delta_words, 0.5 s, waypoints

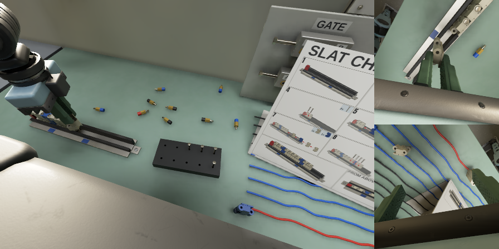R 613 279 -35, -1 100 1, -74 0 -67, 110. L -298 319 255, 0 100 0, -13 0 99, 13. Base. Head 17 54. Camera 436, 0 81 58, 100 0 0

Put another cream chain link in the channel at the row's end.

R right 0 tipaway 0 L left 6 down 2 near 1 cw 2 close 13 B500500500 E500499
